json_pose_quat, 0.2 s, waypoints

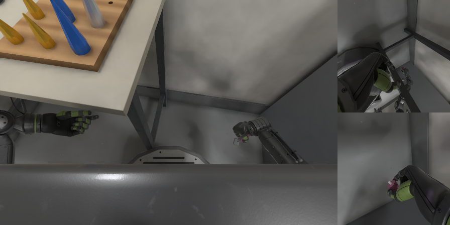R 310 -392 165, -31 -43 -84, 78 39 -49, 10, tips 16 32 124, 16 69 125, 7 45 63, -10 43 56, -22 42 51. L 304 268 477, 19 -98 5, -17 2 99, 22, tips 15 -21 124, 15 -73 125, 6 -44 74, -10 -41 66, -21 -39 60. Base. Head 0 64. Camera 81 0 955, 44 0 -90, 0 -100 0
{"right": {"position": [0.310, -0.392, 0.165], "rotation": [0.030, -0.478, -0.833, 0.277], "gripper": 0.010, "thumb": [0.016, 0.032, 0.124], "index": [0.016, 0.069, 0.125], "middle": [0.007, 0.045, 0.063], "ring": [-0.010, 0.043, 0.056], "little": [-0.022, 0.042, 0.051]}, "left": {"position": [0.304, 0.268, 0.477], "rotation": [0.713, 0.690, 0.011, 0.128], "gripper": 0.022, "thumb": [0.015, -0.021, 0.124], "index": [0.015, -0.073, 0.125], "middle": [0.006, -0.044, 0.074], "ring": [-0.010, -0.041, 0.066], "little": [-0.021, -0.039, 0.060]}, "base": [0.000, 0.000, 0.000], "head": [0.000, 1.117]}

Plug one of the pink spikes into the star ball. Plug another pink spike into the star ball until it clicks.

{"right": {"position": [0.325, -0.409, 0.190], "rotation": [-0.055, -0.532, -0.784, 0.315], "gripper": 0.000, "thumb": [0.016, 0.042, 0.121], "index": [0.017, 0.055, 0.122], "ring": [-0.010, 0.042, 0.056], "little": [-0.021, 0.041, 0.051]}, "left": {"position": [0.303, 0.268, 0.477], "gripper": 0.021, "index": [0.015, -0.072, 0.125]}, "base": [0.001, 0.000, 0.001]}
